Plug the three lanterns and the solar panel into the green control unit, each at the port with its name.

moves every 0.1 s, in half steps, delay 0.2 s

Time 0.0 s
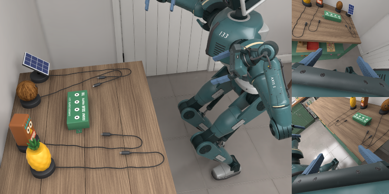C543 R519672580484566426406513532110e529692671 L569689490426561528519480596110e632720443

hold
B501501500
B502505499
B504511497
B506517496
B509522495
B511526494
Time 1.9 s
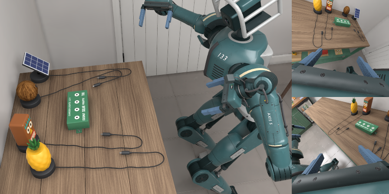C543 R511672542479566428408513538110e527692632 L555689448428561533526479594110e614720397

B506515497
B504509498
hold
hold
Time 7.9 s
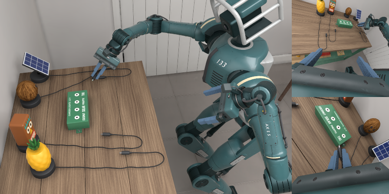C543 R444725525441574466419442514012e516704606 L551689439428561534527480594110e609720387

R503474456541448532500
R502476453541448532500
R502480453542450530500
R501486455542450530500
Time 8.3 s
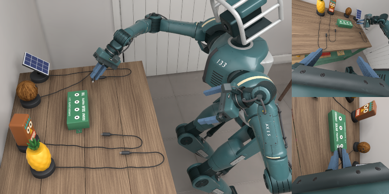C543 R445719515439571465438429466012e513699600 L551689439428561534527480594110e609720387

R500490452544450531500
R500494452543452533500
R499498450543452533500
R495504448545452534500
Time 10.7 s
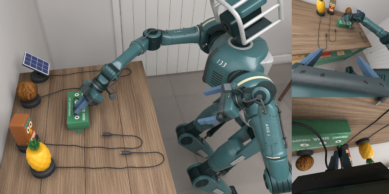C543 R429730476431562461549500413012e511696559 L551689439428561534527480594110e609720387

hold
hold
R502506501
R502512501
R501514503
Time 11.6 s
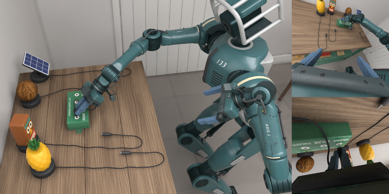C543 R429733477431562461549500413012e511697559 L551689439428561534527480594110e609720387

R499512502
R499510502
hold
hold
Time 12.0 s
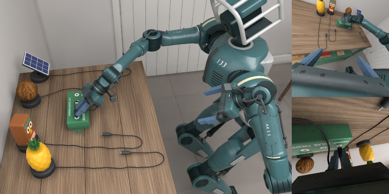C543 R429734477431561461549500413012e511698560 L551689439428561534527480594110e609720387

R498516499
R498524499
R496530498
R496534498
R496534500
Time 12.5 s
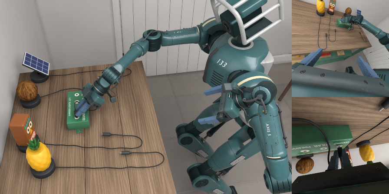C543 R430734477431561461549500413012e511699560 L552689439428561534527480594110e609720387

R496526500
R497516501
R497506501
R499502502
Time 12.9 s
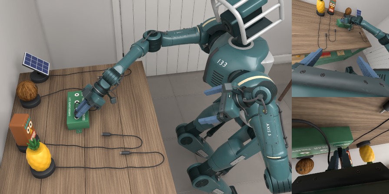C543 R430736476431560461549500413012e511699560 L552689439428561534527480594110e609720387

R499498502
R499496502
hold
hold
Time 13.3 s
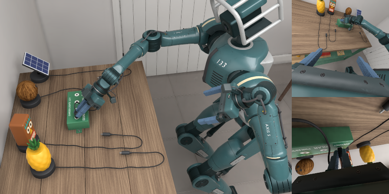C543 R429736476431561461549500413012e511699560 L551689439428561534527480594110e609720387

R499496502500500500517
hold
hold
hold
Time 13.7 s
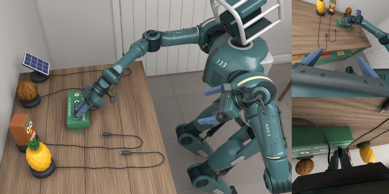C543 R429736476432562461549499413013e511699559 L551689439428561534527479594110e609720387

hold
hold
R506500500498504499500
R517496505491508496500
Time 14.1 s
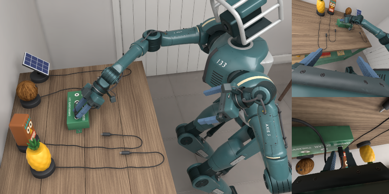C543 R429735477432562461549500413029e511698560 L551689439428561534527480594110e609720387

R527490507480518490500
R532482507466532482500
R532478500456540475500
R528476496451544471500
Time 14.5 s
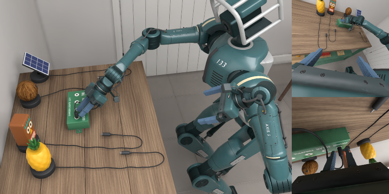C543 R433734478431561462540488409029e510698563 L551689439428561534527480594110e609720387

R522474494449546471500
R521472491448546470500
R521468491448546470500
R521464491449546471500
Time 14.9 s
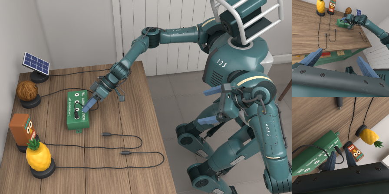C543 R439728477431561462504451413029e510698566 L551689439428561534527479594110e609720387

R523456490449546471500
R525448493449546471500
R527436498451546471500
R532422502452544474500
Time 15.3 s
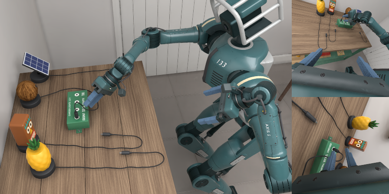C543 R444720475432562461465426443029e510699565 L551689439428561534527479594110e609720387

R531422504461534480500
R523440507476522486500
R512466507489512491500
R506486502
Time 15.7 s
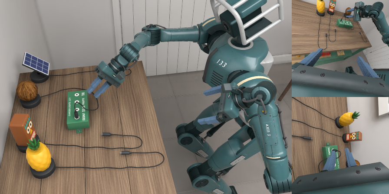C543 R450704475431561461441422480029e510695565 L551689439428561534527480594110e609720387

R500498500498502499500
hold
hold
R503500514495506496500e498510506
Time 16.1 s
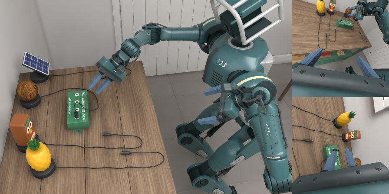C543 R451701476431562462438423486029e510693565 L551689439428561534527480594110e609720387

R505500530489516491503
R509502558479530483500
R512502581471542475500
R513506599466550471500
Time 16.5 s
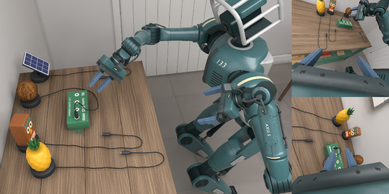C543 R452702480431563464434425495032e510695567 L551689439428561534527480594110e609720387

R516508604464554472500
R517512611464558472500
R517516615464558472503
R518522620465558475500
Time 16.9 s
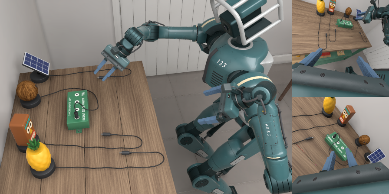C543 R455703501432568472427444539032e509699580 L551689439428561534527479594110e609720387

R516528623464558477500
R514538625466558477500e527548576
R512548624468556478500
R508562616471552482500
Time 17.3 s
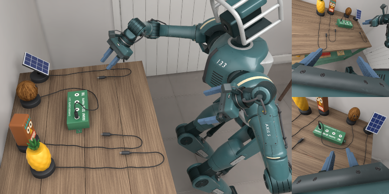C543 R459707526435573481445472578035e512706596 L551689439428561534527479594110e609720387

R504576606476546486503
R494592582480534490500
R487598557488524493500
R485580531493514495500
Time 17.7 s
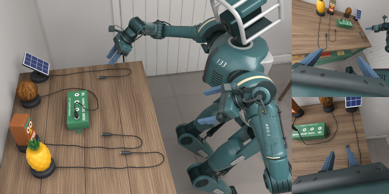C543 R460722550439578488474495597038e521717612 L551689439428561534527479594110e609720387

R489554511
R495526502
hold
hold
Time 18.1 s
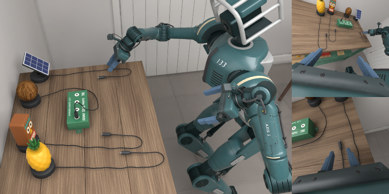C543 R458737556440579489483500598038e528725619 L551689439428561534527479594110e609720387

hold
R491508496500500500497
R479518493500500500493
R468532493
R462540493500500500497
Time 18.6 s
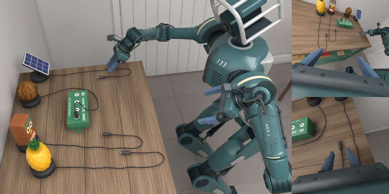C543 R457737555440579489482500598035e528725619 L551689439428561534527480594110e609720387

R466542493
R476538495
R486528497
R492516499
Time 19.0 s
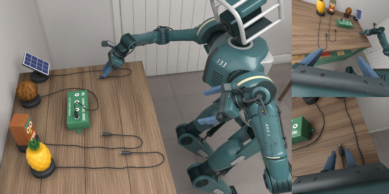C543 R450745554440579489483500598028e527728615 L551689439428561534527480594110e609720387

R496506498
hold
hold
R500500500500500500471
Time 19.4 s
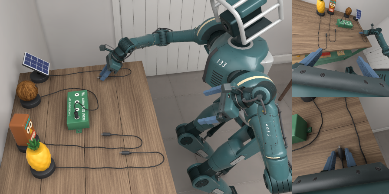C543 R448749553440579489482500598028e527729614 L551689439428561534527480594110e609720387

hold
hold
hold
hold
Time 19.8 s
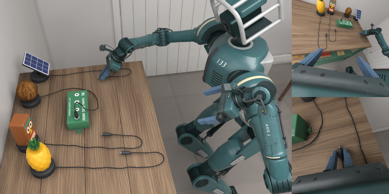C543 R448749553440579489482500598015e527729614 L551689439428561534527480594110e609720387

hold
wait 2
R500486500506492502500
R500468496513482505500
R500450485523468507500
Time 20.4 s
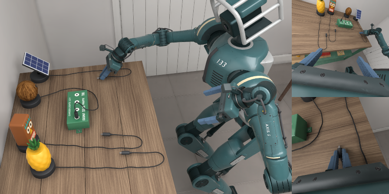C543 R448749553440579489482500598012e527729614 L551689439428561534527480594110e609720387

R499440476533454509500
R500440470538446513500
R499444465540444514500
R499450461540444514500
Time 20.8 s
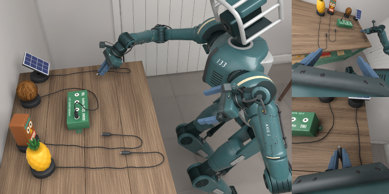C543 R447738550438577488457480588012e524724614 L551689439428561534527480594110e609720387

R500454459540444514500
R500460459541444517500
R500462459543444518500
R498466458543444518500
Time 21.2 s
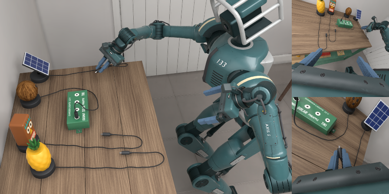C543 R447728541436575484431452554012e520716610 L551689439428561534527480594110e609720387

R498468458543444518500
R499472456543446518500
R499476456542446519500
R499480454542446519500
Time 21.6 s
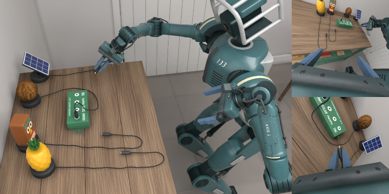C543 R447721533433572481426433505012e516709607 L551689439428561534527480594110e609720387

R497482455544448520500
R497484455545448523500
R497488454545448523500
R498492454543448522500
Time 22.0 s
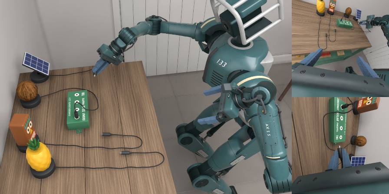C543 R446717523431569477444430457012e514703602 L551689439428561534527480594110e609720387

R496498453545448523500
R492502451544450525500
R490504451544450525500
R486510449546450525500
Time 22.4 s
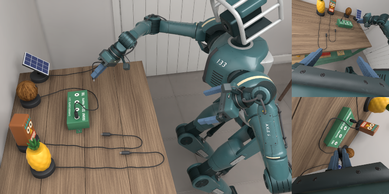C543 R445715513430566472479444420012e512699597 L551689439428561534527480594110e609720387

R481518447546452525500
R469530440545452527500
R458540435543454526500
R447548439533464520500
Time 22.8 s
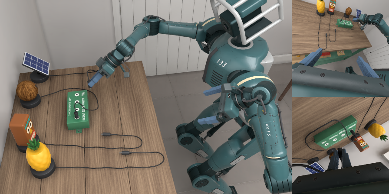C543 R442718502429563468519474405012e510696589 L551689439428561534527480594110e609720387

R443548449523476514500
R453540468511488509500
R468526483
R485512494
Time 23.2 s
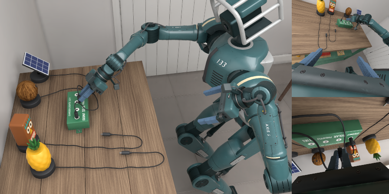C543 R431728490428561465543499410012e509697575 L551689439428561534527480594110e609720387

hold
R500500500
hold
hold
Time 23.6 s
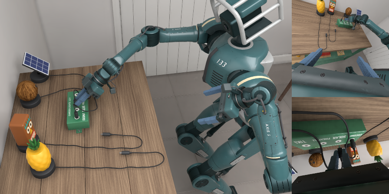C543 R428730488428560465543500410012e509699571 L551689439428561534527480594110e609720387

R500508500
R498516499
R498518499
R500512500
R500510500
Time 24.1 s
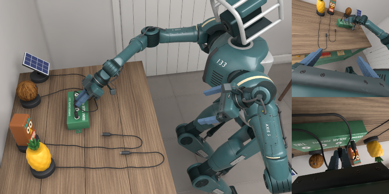C543 R428732488428560465543500410012e509700570 L551689439428561534527480594110e609720387

R500510500
R500510500
R500512500
hold
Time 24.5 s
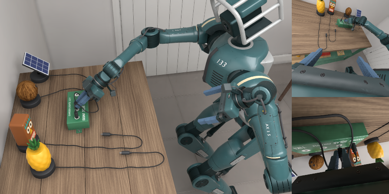C543 R428734488428560465543500410012e509701570 L551689439428561534527480594110e609720387

R500510500
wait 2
R498516499
R498524499
R496530498
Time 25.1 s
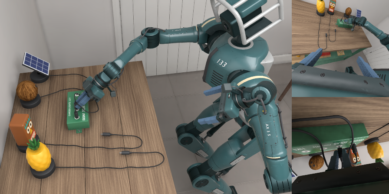C543 R428734488427559465543500410012e509702571 L551689439428561534527480594110e609720387

R496534498
R496534498
R496524500
R497516501
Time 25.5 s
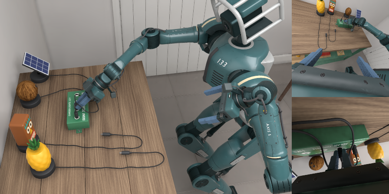C543 R428736488427559465543500410012e509703570 L552689439428561534527480594110e609720387

R499506502
R500500500
R500498500
R500496500501500498500
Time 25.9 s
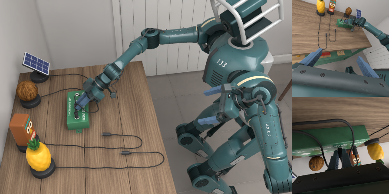C543 R428736488428559465544500410012e509702571 L551689439428561534527480594110e609720387

hold
hold
R500496500500500500517
hold
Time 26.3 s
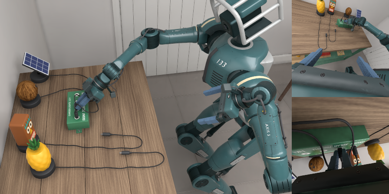C543 R428736488428560465543500410012e509702570 L551689439428561534527479594110e609720387

hold
hold
R502502501
R511498505494506498500
